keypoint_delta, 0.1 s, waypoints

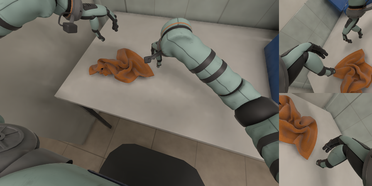R 45 391 358, 0 100 0, -22 0 98, 36, tips 12 15 105, 18 63 106, 3 64 105. L -125 270 385, 12 99 12, -73 17 -66, 44, tips 12 -11 105, 18 -67 105, 3 -68 105. Base. Head 18 50. Camera 492, -6 88 47, 100 7 0

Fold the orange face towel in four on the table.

R478524504500501501499501501t500500500i500500500m500500500 L501500500499500500499500500t500500500i500500500m500500500 B500500500 E498499
